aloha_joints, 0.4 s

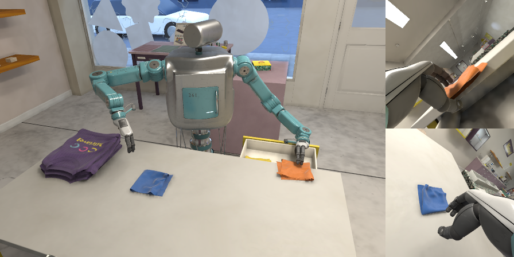R joints 64 83 -61 117 77 -50 12, 471 -351 937, 0 0 -100, 91 41 0, 40, tips 15 19 124, 22 74 125, 4 74 125. L joints -3 36 17 75 139 -44 -106, 487 451 804, 72 -27 -64, -60 23 -77, 50, tips 15 -15 124, 21 -80 126, 4 -79 125. Torso joints 277. Base. Camera 1570 -64 1618, -88 1 -48, 3 100 -4
[-0.057, 0.627, 0.289, 1.317, 2.419, -0.769, -1.858, 0.52, 0.015, -0.015, 0.124, 0.021, -0.080, 0.126, 0.004, -0.079, 0.125, 1.115, 1.441, -1.066, 2.039, 1.338, -0.881, 0.208, 0.42, 0.015, 0.019, 0.124, 0.022, 0.074, 0.125, 0.004, 0.074, 0.125, 0.277, 0.000, 0.000, 0.000]

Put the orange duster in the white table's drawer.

[0.008, 0.620, 0.249, 1.290, 2.390, -0.746, -1.844, 0.52, 0.015, -0.015, 0.124, 0.021, -0.079, 0.126, 0.004, -0.079, 0.125, 1.115, 1.441, -1.066, 2.039, 1.338, -0.881, 0.208, 0.42, 0.016, 0.019, 0.124, 0.022, 0.074, 0.125, 0.004, 0.073, 0.125, 0.277, 0.000, 0.000, 0.000]
